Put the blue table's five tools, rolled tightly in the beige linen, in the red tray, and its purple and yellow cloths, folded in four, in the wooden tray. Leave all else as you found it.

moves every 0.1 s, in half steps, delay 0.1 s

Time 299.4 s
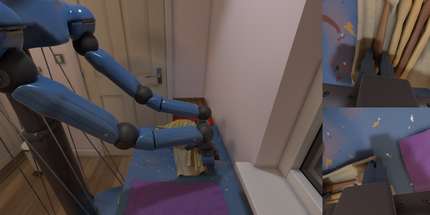C530 R551668384521598500479504402003e463596364 L547671420500599487400501504013e471594443

L497480520
L495474520
L495468522
L495468522
L495480516
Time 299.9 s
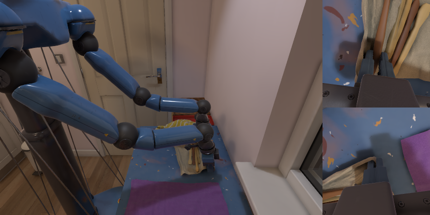C530 R551668385521598501480505402003e463596365 L547663423500599486400501504013e468597445

L497492514
hold
hold
hold
hold
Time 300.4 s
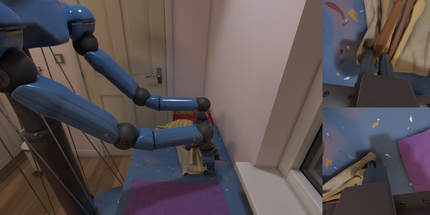C530 R551668384521598499479504402003e463596364 L546662425500599487400500504013e468597446

R500500504
R500502508498500500510
R500502506498500500507
R500502502
hold
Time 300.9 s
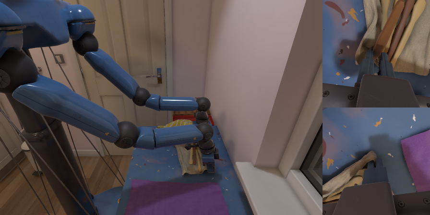C530 R551669385521598498479503402009e463596365 L546662425500599488400500504013e468597446

R500500500500500500509
hold
hold
hold
hold
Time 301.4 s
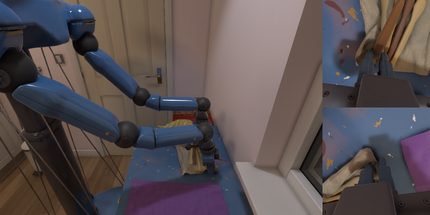C530 R551669385521598498479503402018e463596365 L546662425500599488400500504013e468597446

hold
R500498500500500500508
hold
R498498500
R498492498500492502500
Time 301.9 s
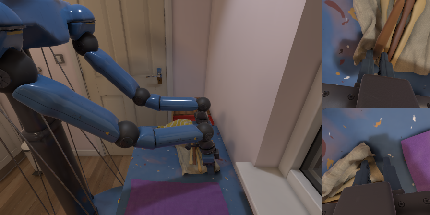C530 R551669385521598498479503402026e463596365 L546662425500599488400500504013e468597446

R498484498498482504503
R496474498496478506500
R496468496496478506500
R496468496496478506500
R496472498496476506500
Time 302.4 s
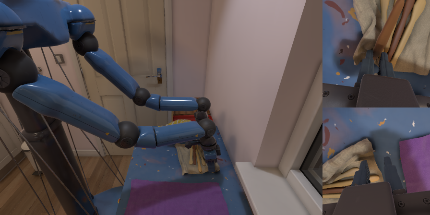C530 R550661384515599499501499400029e464595365 L546662425500599488400500504013e468597446

R498476498496472504500
R498480500496468504503
R496484500498466504500
R496484500498466502500
R496486500496466502500
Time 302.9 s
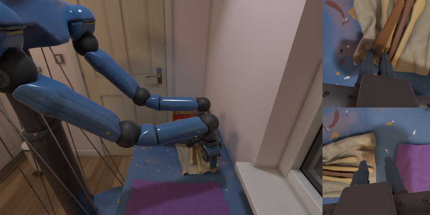C530 R549656384512599501532497405032e465595364 L546662425500599488400500504013e468597446

R496486502496466504500
R496484502498466504500
R496486502498466502500
R496486500498466502500
R496486502498466504500
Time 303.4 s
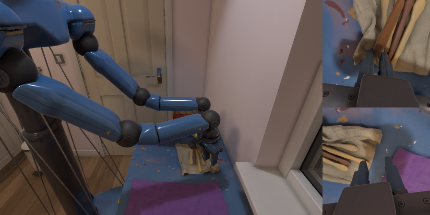C530 R549652385509600502562496421032e466594364 L546662425500599488400500504013e468597446

R494488502498466504500
R494490502498466502503
R496488502496466502500
R496488502496466502500
R496490504498466502500
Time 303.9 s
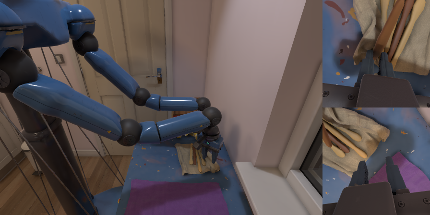C530 R548649385506600502582496443035e467593365 L546662425500599488400500504013e468597446

R494492504498466504500
R494492504498466504500
R494494504498466502500
R494496504498466502500
R494496504496466504500
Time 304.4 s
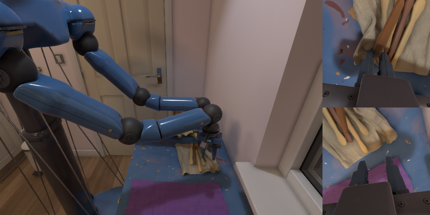C530 R546648386502600501597498474035e467592366 L546662425500599488400500504013e468597446

R494496504496466504500
R496496504498468502500
R498498504500482500500
R498498502500494500500
hold
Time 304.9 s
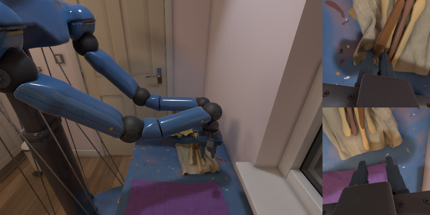C530 R545647387500600500600500496035e468591367 L546662425500599488400500504013e468597446

hold
R503500518510500500500
R506500536520498499500
R506500540522498499500
R504500538522498499500
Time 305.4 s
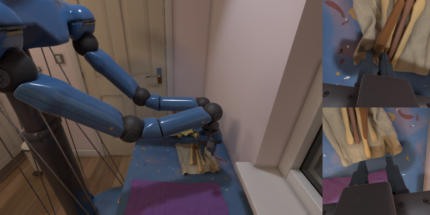C530 R546647393500599511600500497035e469590366 L546662425500599488400500504013e468597446

R504498536522496497500
R503498532522496497500
R503500528524496497500
R501500526522498499500
R501502520512498499500
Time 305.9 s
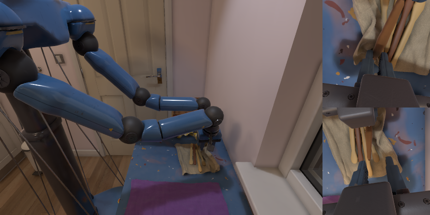C530 R547647402502595532600498500035e468591365 L546662425500599488400500504013e468597446

R501504516
R501508516502500500500
R501510514
R498512510
R498516510
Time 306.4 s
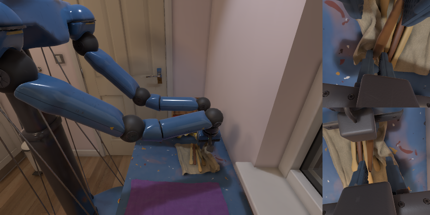C530 R547650406502594534600498501035e469590366 L546662425500599488400500504013e468597446

R500518508
R500518508
R500520506
R500520504
R500512502
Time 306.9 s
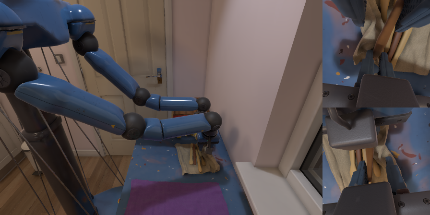C530 R548656408502594534600498500035e470588367 L546662425500599488400500504013e468597446

hold
hold
R492500500500500500495
R488500503
R488498503
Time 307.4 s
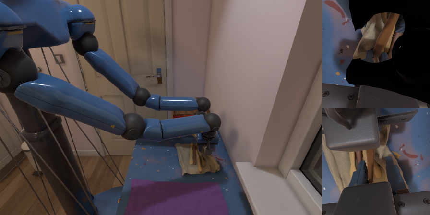C530 R546656408502594534600498501030e469589367 L546662425500599488400500504013e468597446

R492498502500500500496
hold
hold
R500498500500500500496
hold
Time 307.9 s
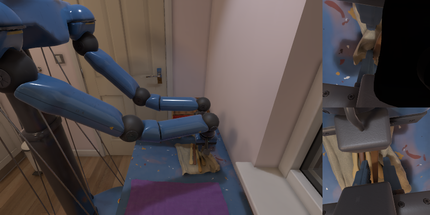C530 R545656409502594534600498501022e468590367 L546662425500599488400500504013e468597446

R500500500500500500496
hold
hold
R498498500500500500496
hold
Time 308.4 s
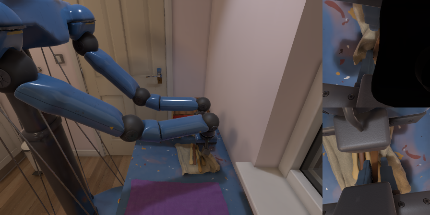C530 R545656409501594534600498501014e468590367 L546662425500599488400500504013e468597446

R500500500500500500496
hold
R500500500500500500497
hold
hold
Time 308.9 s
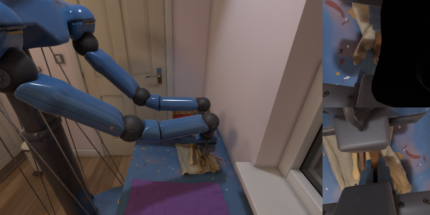C530 R545656409502594534600498501010e468590367 L546663425500599488400500504013e468597446

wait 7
L500498498500500500511
hold
R498498500
hold
L498500502500500500510
hold
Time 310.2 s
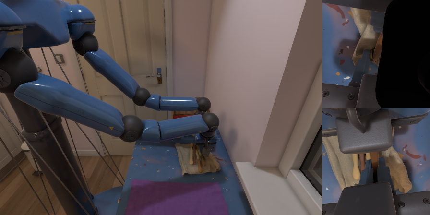C530 R545656409501594534600498501010e468590367 L546662425500599488400500504031e468597446

L500500500
hold
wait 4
L500498500
R500498500e498514500 Le498514500
Re496526500 Le498526500
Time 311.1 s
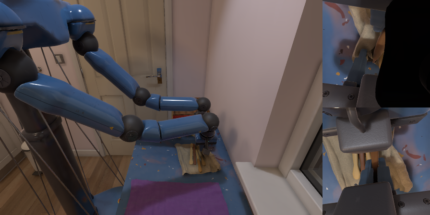C530 R545656409501594534600498501010e468591367 L546662425500599488400500504034e468598446

Re496534500 L498498500e498532500
Re498532500 Le498532500
Re498532500 Le500530500
Re500526500 L498500500e500526500
R500500500 L500502500e502518500
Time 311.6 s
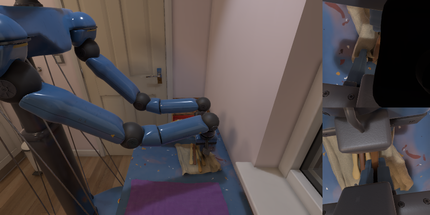C530 R545656409502594534600498500010e467600367 L546662425500599488400500504034e468606446

R500500500 L500500500
hold
hold
hold
hold
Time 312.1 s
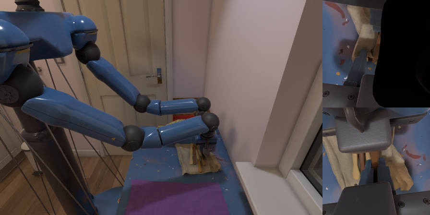C530 R545656409501594534600498501010e468601367 L546662425500599488400500504034e468607446

R498500500500500500497 L500486502
R498500500500500500497 L502474504500502500497
R500500500500500500497 L508480502
R500500500500500500497 L516494499500500500496
R500498500500500500497 L524504497
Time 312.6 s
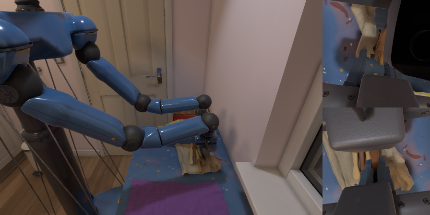C530 R545656409501594534600498501010e467601367 L549659425499599488400500504030e470605446

R500500500500500500497 L530506497
R500502500500500500497 L528506497
R500504500500500500497 L520508497
R498504498500500500497 L510512500
R498504498500500500497 L502514500
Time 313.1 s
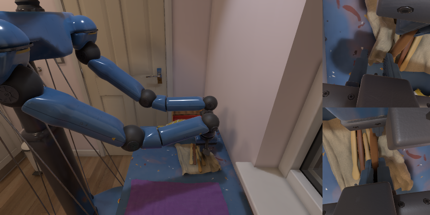C530 R545657409501594534600498500010e467601367 L554662425499599488400500504030e476599445

R498506500500500500497 L500518500500500500497
R500506500500500500497 L500524500
R500506500500500500497 L500526500
R500506498500500500497 L500526500
R498506500500500500497 L500524500
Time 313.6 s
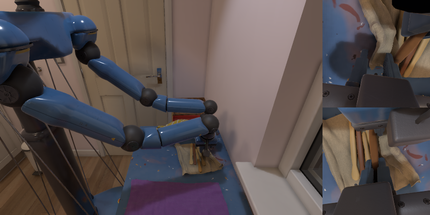C530 R545659408501594534600498500010e467601367 L555668425499599488400500505027e477597445

R498506500500500500497 L500520500
L500514500
R500500500500500500497 L500512500
R500500502500500500497 L500510500
R500500502500500500497 L500508500
